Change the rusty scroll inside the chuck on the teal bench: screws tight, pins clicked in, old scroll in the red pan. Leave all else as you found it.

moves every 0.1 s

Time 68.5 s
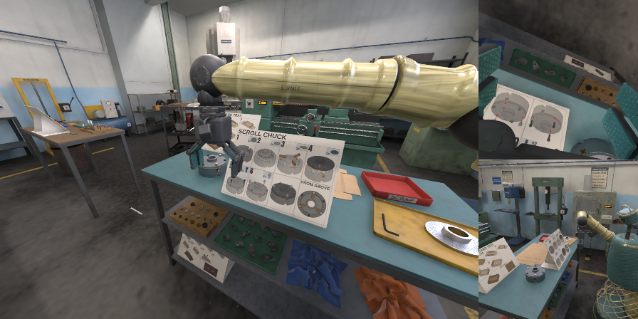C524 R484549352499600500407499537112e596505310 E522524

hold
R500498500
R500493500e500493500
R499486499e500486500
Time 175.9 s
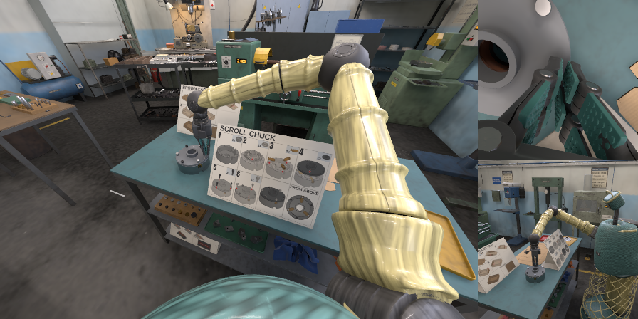C540 R460614410501600500597499525006e568521372 E480540

R499499500500455501500
R498500500500467500513
R498500500500493500500
R499500500500520500500e499497499
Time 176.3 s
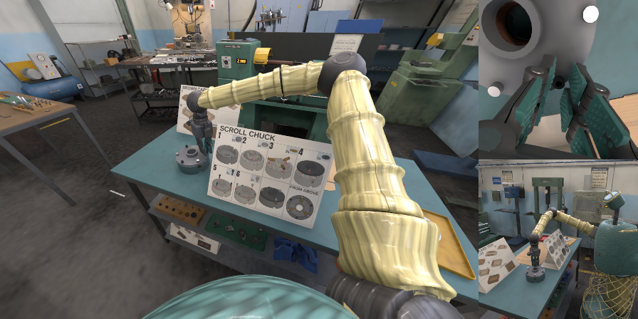C540 R459614410500600500575500566018e569525374 E480540

R500499500500539501500
R500499500500549501500e495486494
R500499499500552500500
R500500499500553500500e492483493
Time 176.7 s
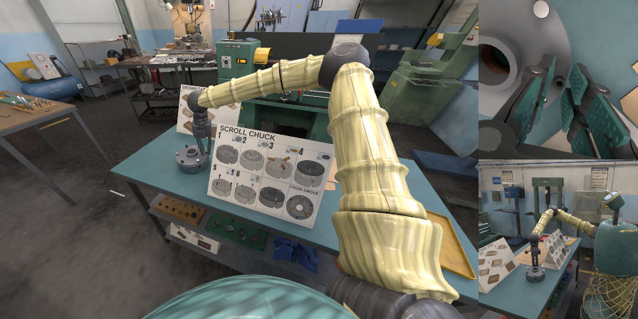C540 R459614410500600500599500511019e567519372 E480540

R500500500500553500500
R500500500500554500500e489482492
R500499500500554500500
R499499499500553500500e488482491
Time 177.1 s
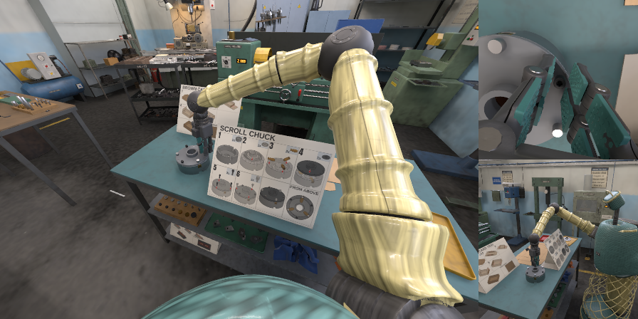C540 R459614410500600501571501430019e563511368 E480540

R500499499499553500500
R500500500499553500500
R500499500500554500500e483479487
R500499499500552500500
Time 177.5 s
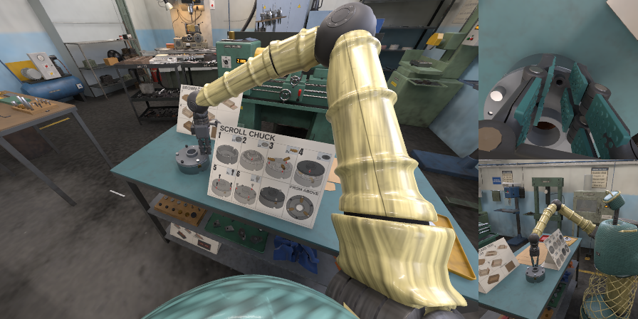C540 R459614410500600500499500400019e557503363 E480540

R500499500500545500500
R500500500500534500500e486487491
R500500500500519499500
hold
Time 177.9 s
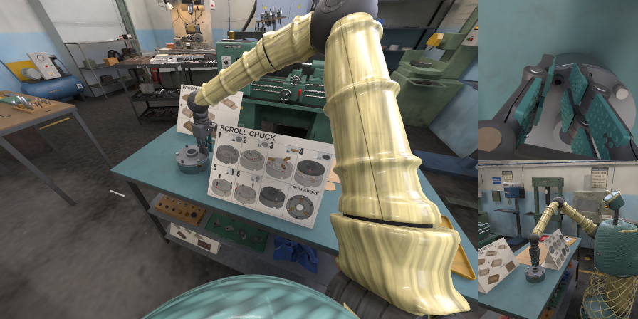C540 R459614410500600501450500413019e551497359 E480540

R500499500500501500500
hold
R500500500500499500481
hold
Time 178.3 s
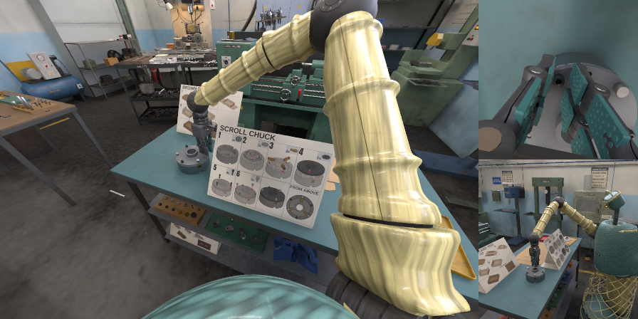C540 R459613410500600500449500414015e551497359 E480540

R500500500500500500500
hold
R499499500500498500500
R499499500500487500500
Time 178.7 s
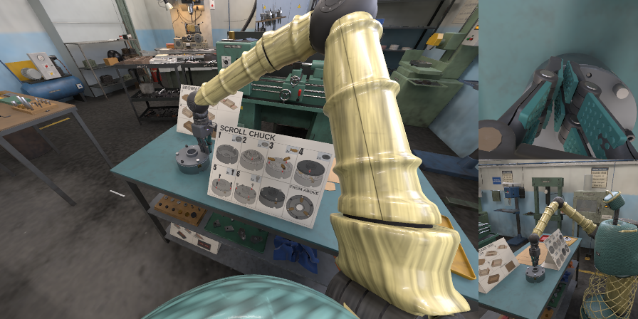C540 R460614410500600500450500413004e551497359 E480540

R499499500500473500500
R499499500500460500500e517518513
R499500500500451501500
R499500500500447501500
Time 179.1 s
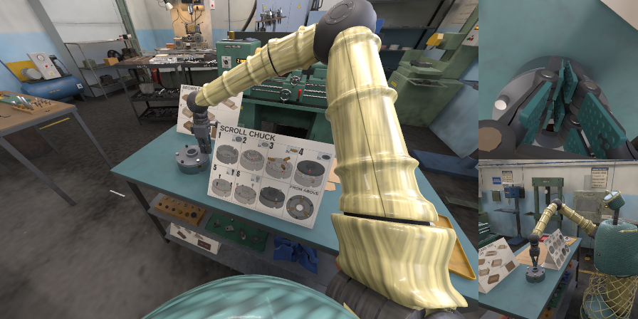C540 R460614410501600500502500400004e557503364 E480540

R499500500500446501500e517522513
R499500500500446500500
R499501500500447500500e514522511
R499500500500447501500
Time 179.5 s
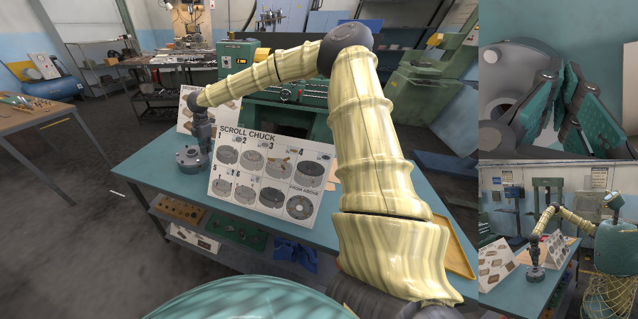C540 R459614410501600500574500433004e563512369 E480540

R499500500500447501500e513520509
R499500500501447500500
R499501500501447500500e509519508
R499500500500446500500
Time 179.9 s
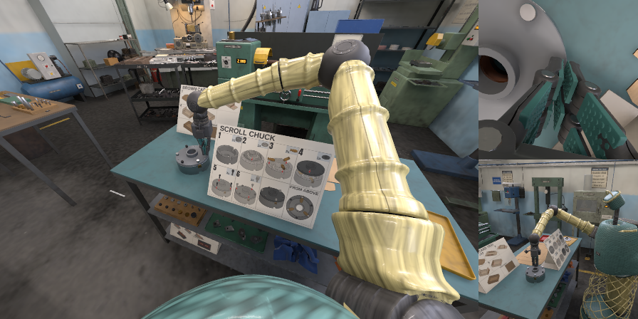C540 R460614410500600501600500505004e568520372 E480540

R499501500500447500500e508518507
R499500500500455500500
R499500500500466500500
R499501500500481500500
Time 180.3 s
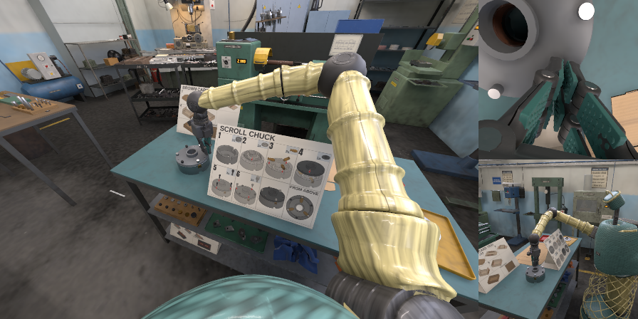C540 R459614410500600500575500566004e570526374 E480540

hold
hold
R499499500
R499498500
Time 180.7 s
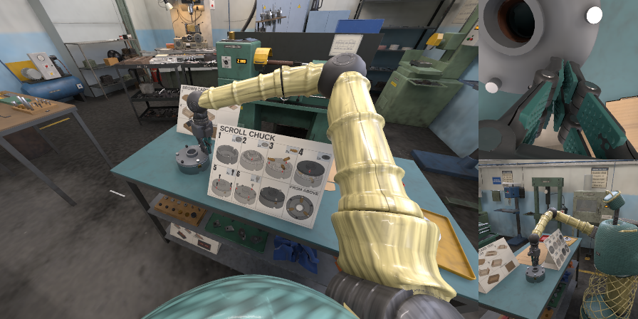C540 R460614410500600500571500570004e570526374 E480540

hold
hold
R499499500
hold
R499499500500500501518
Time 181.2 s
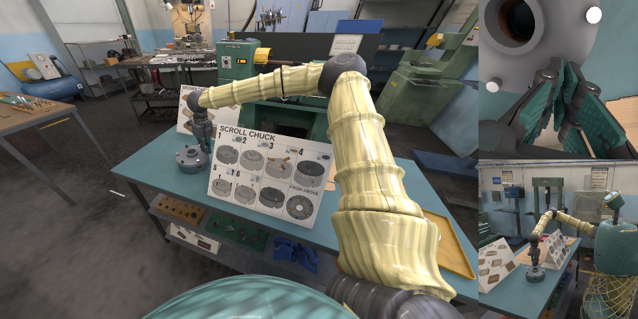C540 R459614410500600500571500570004e570526374 E480540

hold
hold
hold
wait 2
R500490500500514500500e499495498
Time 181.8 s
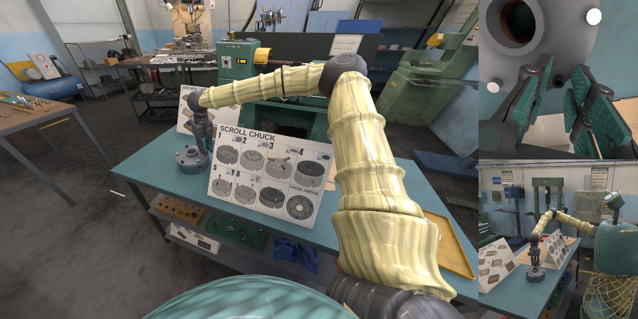C540 R459614410500600500571500570024e571526374 E480540

R499481501500529500540e497487495
R495480507500541500540e490483494
R490485512500550500540e482482494
R485493509500553500540e477483495
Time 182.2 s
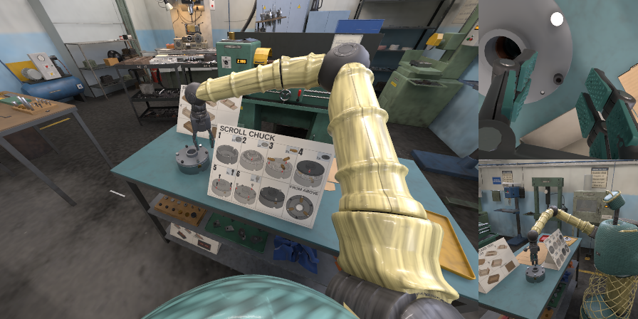C540 R457606413499600500598500520065e567519372 E480540

R482499501500552500540e473480493
R480504488500551500534e462462482
R479507478500550500500e455452474
R482506476500545500500e463462476
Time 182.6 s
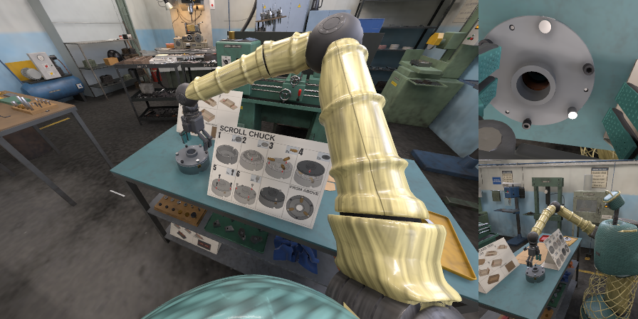C540 R449608409500600500584500446112e551505365 E480540

R487505480500537500500e474477483
R494504488500523500500
R497502495500509500500
hold
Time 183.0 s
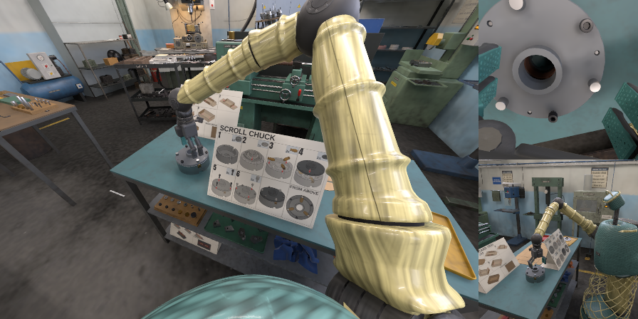C540 R445609404500600501558501419112e544498360 E480540

hold
R500507500
R500514500
R499516500
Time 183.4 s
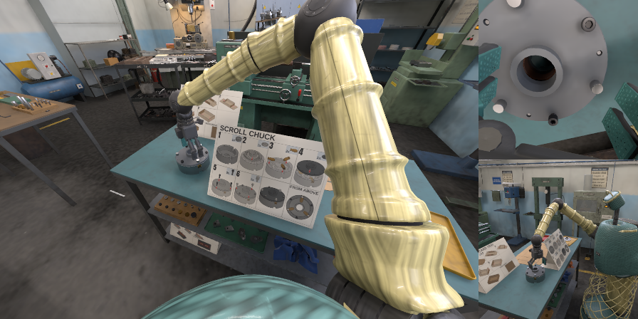C540 R445611404500600501559500419112e543499361 E480540

R500515500
R501512499
R500508499
R499504500
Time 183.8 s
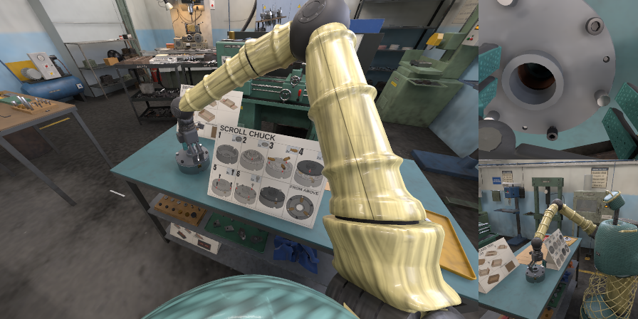C540 R445617404500600501559500419112e542501362 E480540

hold
hold
R500499499500500500478
hold
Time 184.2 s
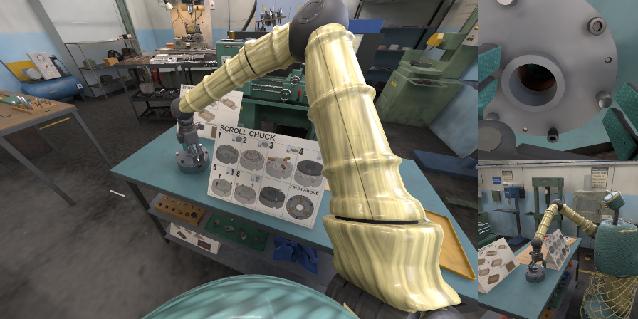C540 R445618404500600501559501419111e541501362 E480540

hold
hold
hold
hold
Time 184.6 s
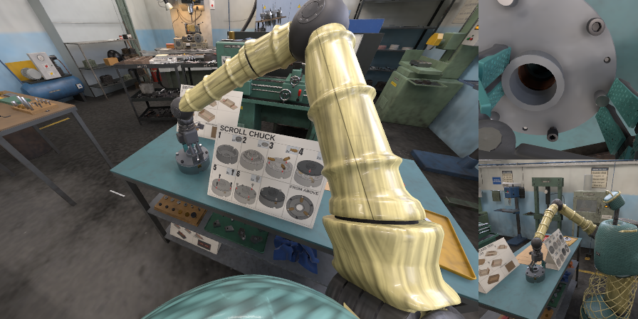C540 R445617404500600501559500419100e541501362 E480540

hold
hold
hold
hold
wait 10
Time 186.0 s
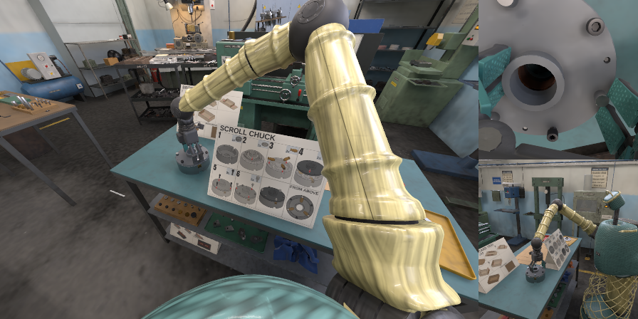C540 R445617404500600500559500419100e541501362 E480540

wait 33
R499500499
R499498499
R499496499
R499493499
R499491499
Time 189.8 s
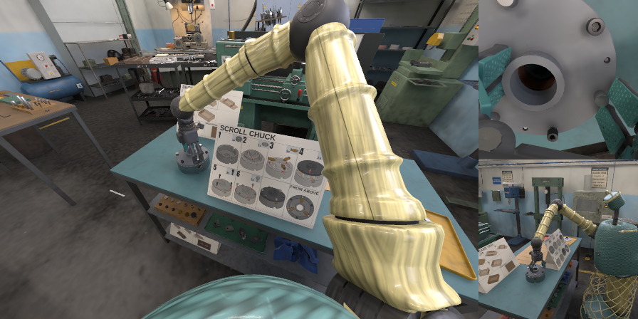C540 R445617403501600500559500419099e542501361 E480540

R499488499
R499487499
R500487499
R500487499501500501500
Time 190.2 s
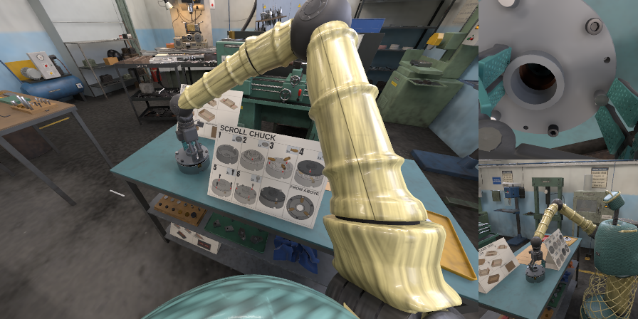C540 R445615403501600499559499419099e542500361 E480540

R500487499
R500487498
R500487498e505496498
R500491498
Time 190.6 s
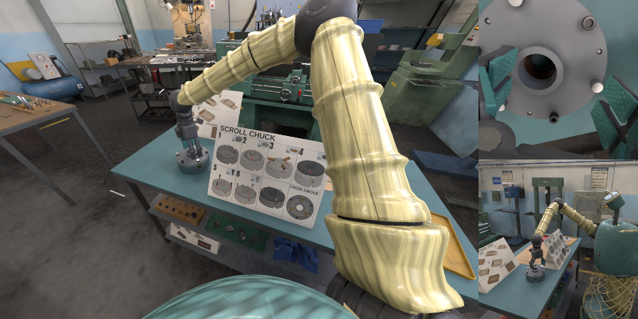C540 R445611404500600500559500419090e544499360 E480540

R500495500
R500497501
hold
R500499499
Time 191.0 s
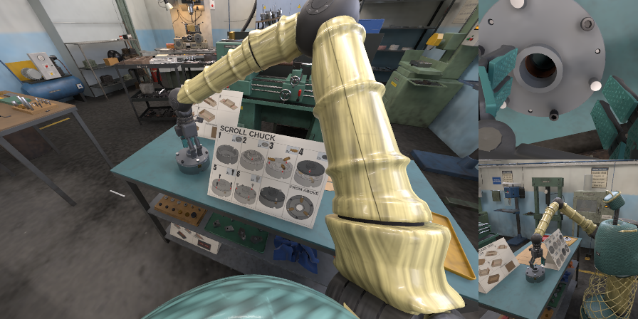C540 R445609404500600500559500419090e544498360 E480540

hold
hold
R500499500500500500522
hold
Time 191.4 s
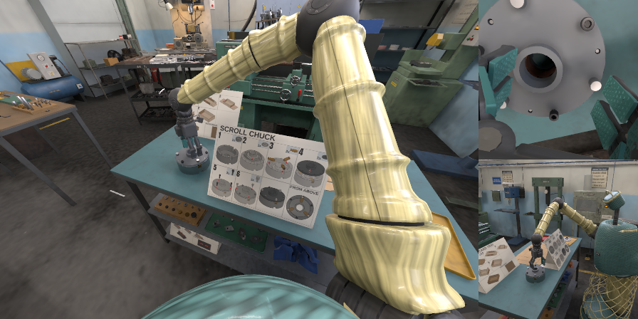C540 R445609404500600500559500419093e544498360 E480540

hold
hold
hold
hold
R499504499
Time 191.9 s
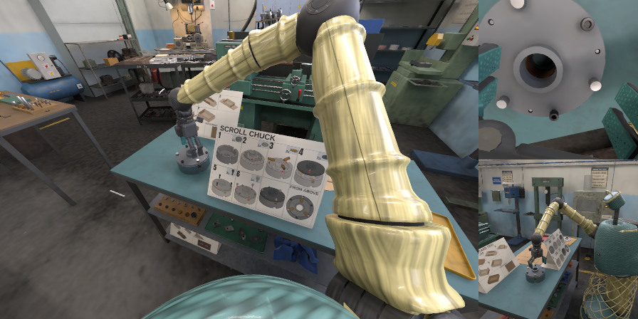C540 R445609404500600500559500419112e544498360 E480540

R499511499
R500516500
R500517500
R501515500
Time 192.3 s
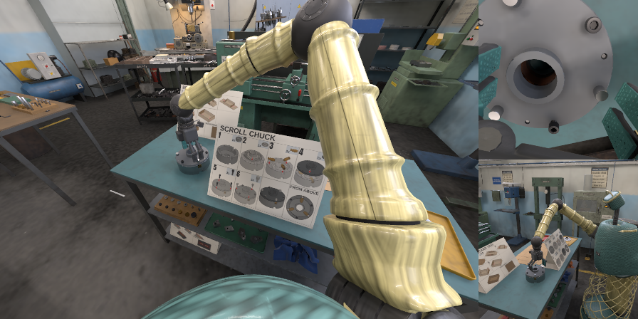C540 R445615404500600500559500419112e542500361 E480540

R500511500
R500507500
hold
R500500499
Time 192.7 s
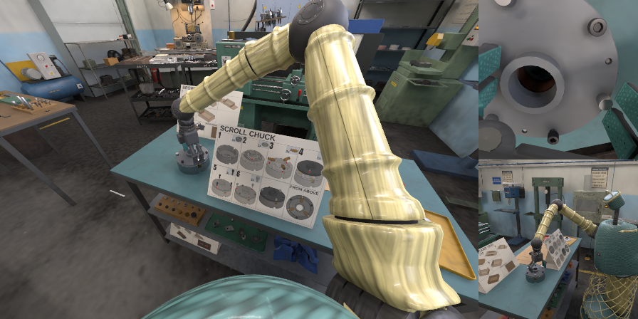C540 R445618404500600500559500419112e542501362 E480540

hold
hold
R500500500500500500478
hold
hold
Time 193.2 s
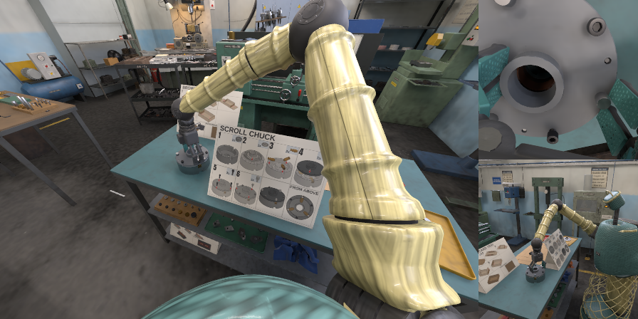C540 R445618404500600500559500419101e542501362 E480540

hold
hold
hold
hold
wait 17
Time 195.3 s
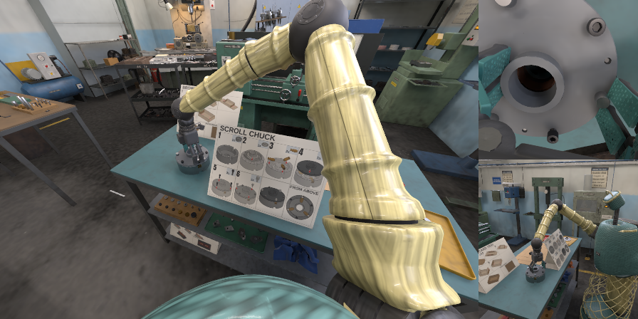C540 R445618404500600500559500419100e542501362 E480540

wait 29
R499500500
R499498500
R499496500
R500494500
R500492500
